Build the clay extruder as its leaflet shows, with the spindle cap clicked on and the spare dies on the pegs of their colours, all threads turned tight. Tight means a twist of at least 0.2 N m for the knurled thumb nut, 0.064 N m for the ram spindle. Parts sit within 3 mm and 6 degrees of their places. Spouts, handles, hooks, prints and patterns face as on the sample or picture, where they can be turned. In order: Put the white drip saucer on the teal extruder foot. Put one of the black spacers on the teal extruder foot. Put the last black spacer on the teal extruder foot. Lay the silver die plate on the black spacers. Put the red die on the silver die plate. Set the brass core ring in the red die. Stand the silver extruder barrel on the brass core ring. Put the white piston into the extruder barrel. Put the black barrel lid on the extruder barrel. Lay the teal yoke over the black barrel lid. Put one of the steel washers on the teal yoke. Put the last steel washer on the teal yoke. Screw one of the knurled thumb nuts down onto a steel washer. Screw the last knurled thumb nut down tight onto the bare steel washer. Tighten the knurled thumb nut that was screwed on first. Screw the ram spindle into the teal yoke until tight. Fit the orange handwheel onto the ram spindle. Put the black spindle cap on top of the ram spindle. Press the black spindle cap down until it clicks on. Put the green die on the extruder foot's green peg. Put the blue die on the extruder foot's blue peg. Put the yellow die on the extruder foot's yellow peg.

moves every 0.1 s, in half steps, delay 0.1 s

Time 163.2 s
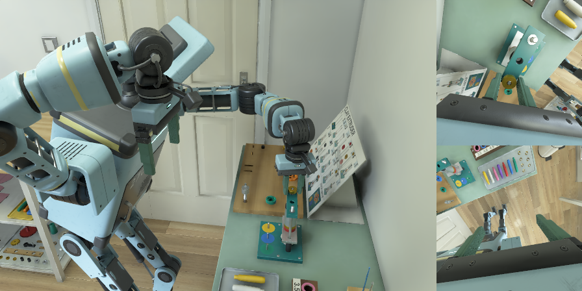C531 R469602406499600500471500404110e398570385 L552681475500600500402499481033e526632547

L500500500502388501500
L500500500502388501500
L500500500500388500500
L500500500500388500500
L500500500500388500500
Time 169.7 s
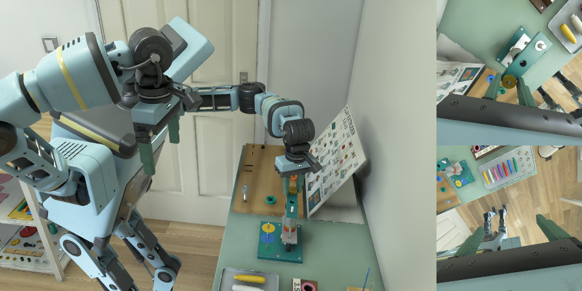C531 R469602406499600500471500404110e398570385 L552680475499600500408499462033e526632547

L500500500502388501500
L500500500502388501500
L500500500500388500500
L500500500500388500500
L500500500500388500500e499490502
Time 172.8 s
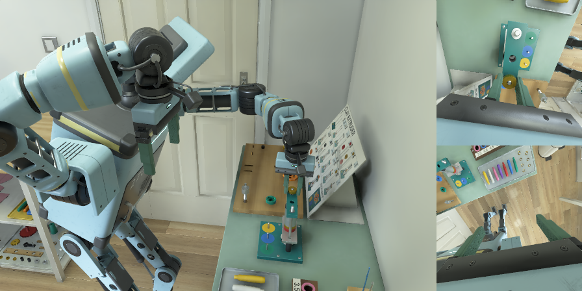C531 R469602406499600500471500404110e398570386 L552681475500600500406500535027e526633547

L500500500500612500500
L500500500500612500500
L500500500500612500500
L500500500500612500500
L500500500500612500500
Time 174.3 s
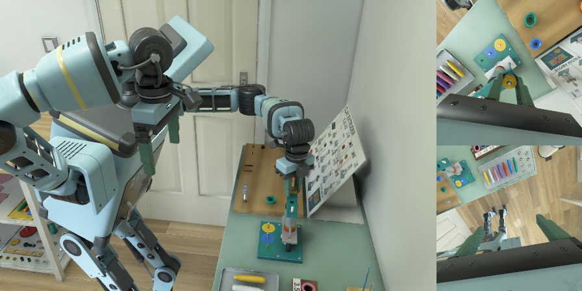C531 R469602406499600500471500404110e398569385 L552681475500600500587500550034e526633547

hold
hold
hold
L500482500
L496466505500496500500
L483470524500488500500
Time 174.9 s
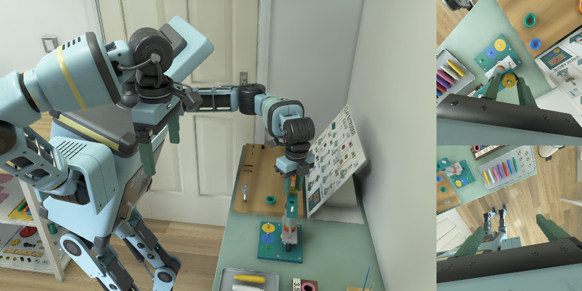C531 R469602406499600500471500404110e398569385 L552678475500600500586500550035e526633547

L474490550500478500500
L483506579500470500500
L498516597499464502500
L511522601499462502500
L518522600502462501500e486508588
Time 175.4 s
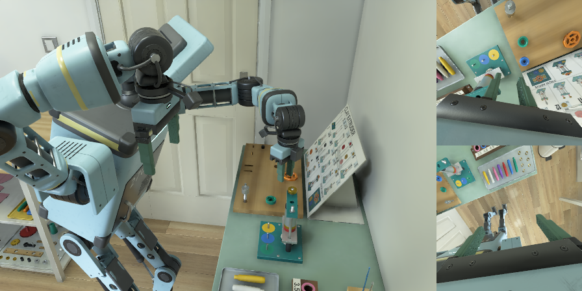C531 R469602406499600500471500404110e398569385 L549678493500600499571500570035e526633564

L520524598502462501500e481506583
L522526599500462500500e476510581
L527524599500464500500
L529528597500464500504
L530530595500462500500
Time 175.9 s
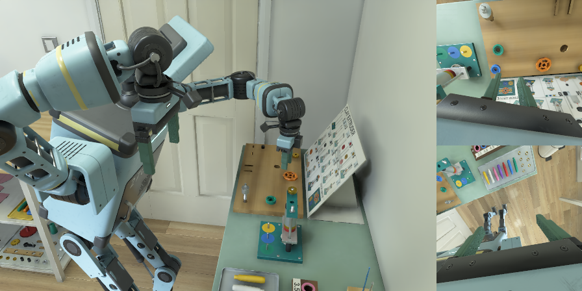C531 R469602406499600500471500404110e398569385 L556684519500600499543500590035e520635586

L530530595502462501500
L532530596502464501500
L532532596500464500500
L532532594500462500500
L532534594500462500500
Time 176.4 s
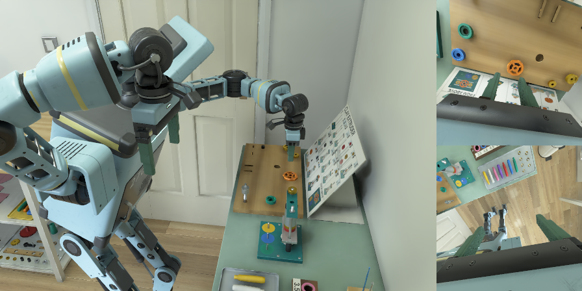C531 R469602406499600500471500404110e398569385 L564693545500600500509500600039e512639601

L533534592501462498500
L533536592501462498500e481504525
L536538591500464500500e485504518
L534540589500464500500e490508511
L530544583500464500500
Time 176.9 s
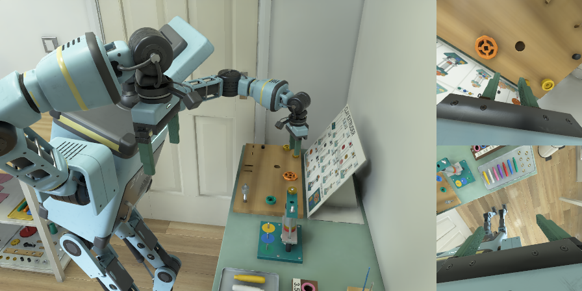C531 R469602406499600500471500404110e398570385 L573703570500600499475501597039e506642608

L527544573501466498500
L518540551503476499500
L511528529502486501500
L504516512500494500500
hold
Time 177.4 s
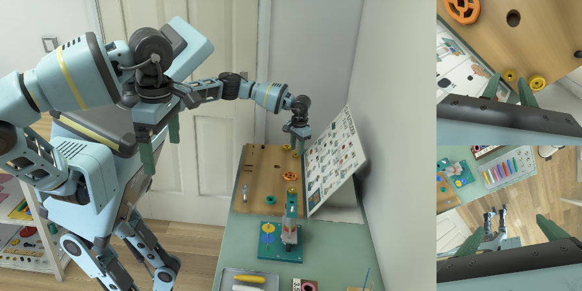C531 R469602406499600500471500404110e398569385 L579713584500600500453500588039e506645608

hold
hold
hold
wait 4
L500516500
L500532500
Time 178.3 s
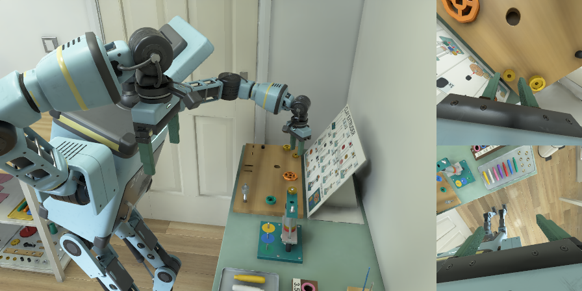C531 R469602406499600500471500404110e398569385 L578713584500600500453500588039e506645608

L500534500
L500522500
L501510498
hold
hold
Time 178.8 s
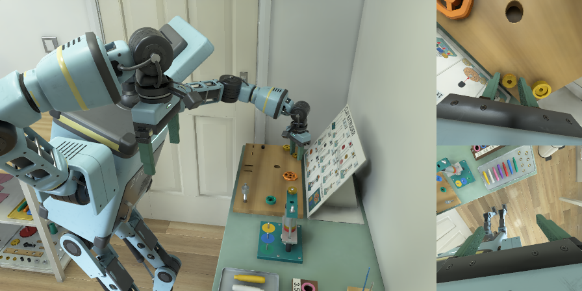C531 R469602406499600500471500404110e398569385 L579719584500600500453500588039e506648607

L500500500500498500461
hold
hold
hold
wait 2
L498482489500494500500
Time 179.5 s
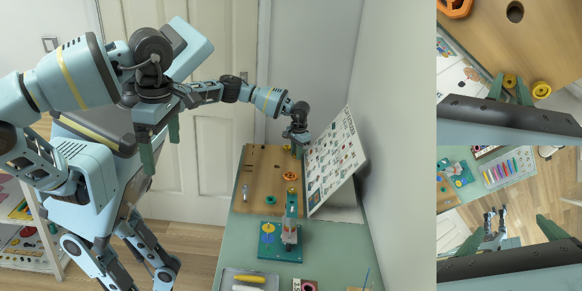C531 R469602406499600500471500404110e398569385 L579719584500600500452500588027e506648607

L494464475500486500500
L489448447500476500500
L484442426500468500500
L480440412500464500500
L480444408500462500500
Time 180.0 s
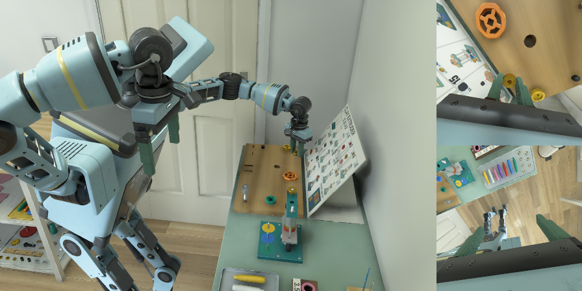C531 R469602406499600500471500404110e398569385 L576708572501600500436500577027e507645607

L479448403500462500500e522480474
L479452403499460502500e524480468
L479452403499460502500e525482464
L479454403500462500500
L479454403500462500500
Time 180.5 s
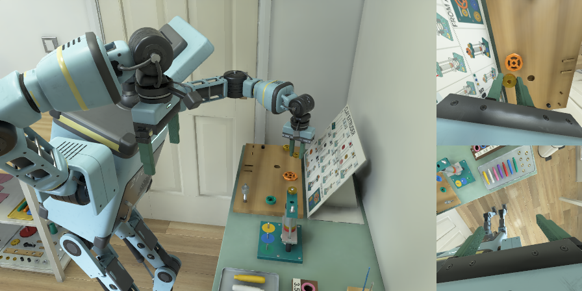C531 R469602406499600500471500404110e398569385 L570694546500600500413500549027e513640600

L479454403500460500500
L478458401500460500500
L478460401500462500500
L478460401498462499500
L478462401497462501500e523476430
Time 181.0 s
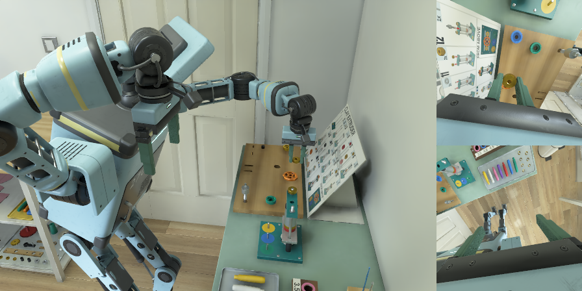C531 R469602406499600500471500404110e398570386 L564682520500600501401500516027e520636585

L478464399499462502500
L478464399500460500500
L477468398500460500500
L478466399501462498500
L477470396501462498500
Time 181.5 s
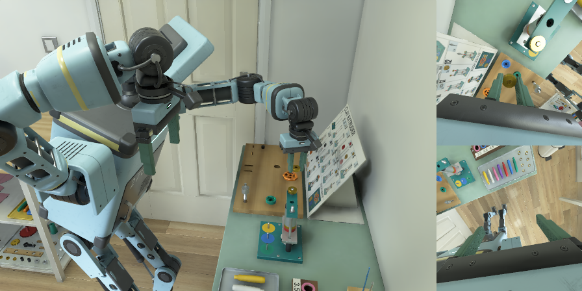C531 R469602406499600500471500404110e398569385 L558673493499600500402499480027e525630564

L477474396498462499500
L475482396498462499500
L477488396500462500500
L478502399500462500500
L481518410498466499500
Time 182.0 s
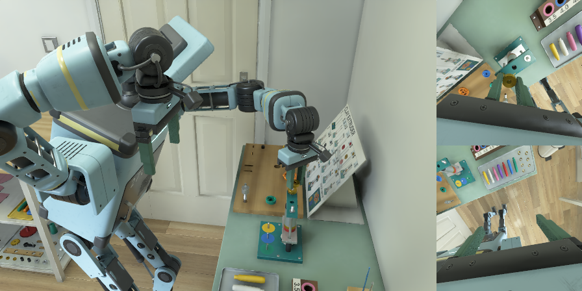C531 R469602406499600500471500404110e398569386 L551668465499600500415499447027e524626538

L487530442498474499500
L495530473500484500500
L500520494500492500500
hold
hold
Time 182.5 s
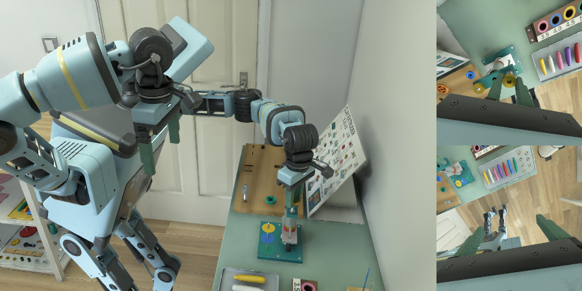C531 R469602406499600500471500404110e398569385 L549674454499600500426499433027e521629525

hold
hold
L500500500
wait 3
L500504500
L498508499
L500510500
